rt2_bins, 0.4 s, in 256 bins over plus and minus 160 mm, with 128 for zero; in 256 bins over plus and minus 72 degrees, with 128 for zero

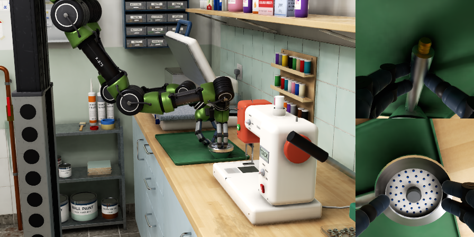R 637 -207 64, 0 -1 -100, -6 -100 1, 60, tips 0 -38 140, 12 39 141, -12 39 141. L 606 -56 29, 8 -42 -90, 98 19 0, 13, tips 0 20 145, 12 -12 147, -12 -9 146. Base. Camera 348 -2096 621, 6 97 -23, 100 -6 -1

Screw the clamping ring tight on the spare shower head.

0 128 128 128 128 128 43 118 128 126 128 128 126 129 128 129 129 128 128 128 128 128 128 255 128 128 128 128 128 128 128 128 128 128 128 128
